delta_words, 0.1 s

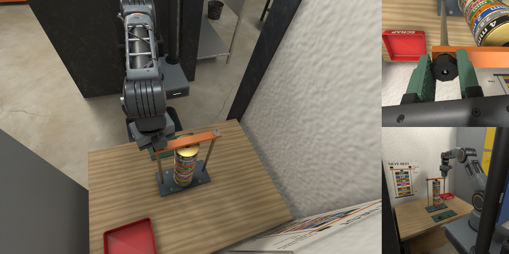R -63 448 244, 2 100 1, 86 -2 51, 29. Base. Camera 807, 6 82 57, 100 -8 0

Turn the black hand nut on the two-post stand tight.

R left 1 tipaway 0 open 15 B500500500
